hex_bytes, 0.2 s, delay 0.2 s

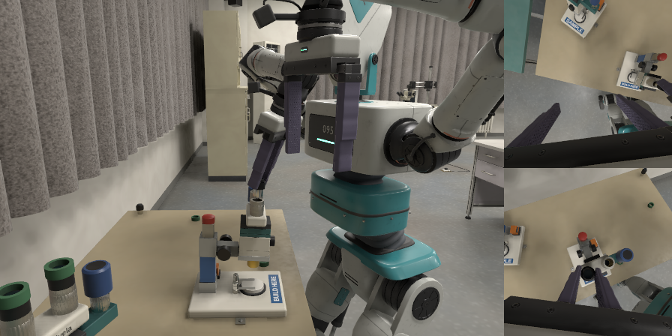R 14 220 782, -32 93 15, 50 3 87, 30. L 97 107 533, 0 100 0, -38 0 92, 128. Base. Camera 1284, 0 24 97, 100 0 0

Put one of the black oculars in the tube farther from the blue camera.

800805823800800800FFF800800800800800800000800800800
